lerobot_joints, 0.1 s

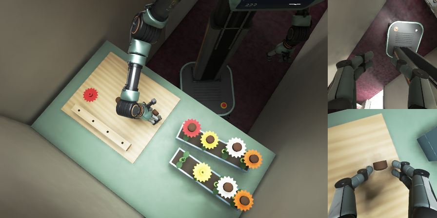R joints 0 34 67 58 -85 -53, 352 -401 42, -13 41 -90, 82 55 14, 42, tips 0 -30 145, 12 29 147, -12 29 147. L joints -59 3 114 0 -55 93, 54 254 12, 0 3 -100, 1 -100 -3, 39, tips 0 29 145, 12 -28 147, -12 -28 147. Torso joints 932. Base. Camera 626 -365 1168, -25 1 -97, 2 100 1
{"right_j1.pos": 0.2, "right_j2.pos": 33.6, "right_j3.pos": 67.4, "right_j4.pos": 57.8, "right_j5.pos": -85.4, "right_j6.pos": -53.2, "right_grip.pos": 34, "right_thumb_x.pos": 0.0, "right_thumb_y.pos": -30.4, "right_thumb_z.pos": 145.3, "right_index_x.pos": 11.5, "right_index_y.pos": 29.2, "right_index_z.pos": 146.7, "right_middle_x.pos": -11.5, "right_middle_y.pos": 28.8, "right_middle_z.pos": 146.7, "left_j1.pos": -58.7, "left_j2.pos": 2.5, "left_j3.pos": 113.7, "left_j4.pos": -0.3, "left_j5.pos": -54.9, "left_j6.pos": 93.0, "left_grip.pos": 31, "left_thumb_x.pos": 0.0, "left_thumb_y.pos": 28.8, "left_thumb_z.pos": 145.4, "left_index_x.pos": 11.5, "left_index_y.pos": -27.8, "left_index_z.pos": 146.7, "left_middle_x.pos": -11.5, "left_middle_y.pos": -27.8, "left_middle_z.pos": 146.7, "t1.pos": 931.6, "forward.pos": 0.0, "left.pos": 0.0, "turn_left.pos": 0.0}

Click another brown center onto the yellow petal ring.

{"right_j1.pos": 0.3, "right_j2.pos": 33.4, "right_j3.pos": 66.8, "right_j4.pos": 57.6, "right_j5.pos": -85.0, "right_j6.pos": -53.6, "right_grip.pos": 33, "right_thumb_x.pos": 0.0, "right_thumb_y.pos": -30.9, "right_thumb_z.pos": 145.7, "right_index_x.pos": 11.5, "right_index_y.pos": 29.4, "right_index_z.pos": 146.7, "right_middle_x.pos": -11.5, "right_middle_y.pos": 29.0, "right_middle_z.pos": 146.7, "left_j1.pos": -58.7, "left_j2.pos": 2.5, "left_j3.pos": 113.7, "left_j4.pos": -0.3, "left_j5.pos": -54.9, "left_j6.pos": 93.0, "left_grip.pos": 31, "left_thumb_x.pos": 0.0, "left_thumb_y.pos": 29.4, "left_thumb_z.pos": 146.1, "left_index_x.pos": 11.5, "left_index_y.pos": -28.0, "left_index_z.pos": 147.0, "left_middle_x.pos": -11.5, "left_middle_y.pos": -28.0, "left_middle_z.pos": 147.0, "t1.pos": 931.6, "forward.pos": 0.0, "left.pos": 0.0, "turn_left.pos": 0.0}
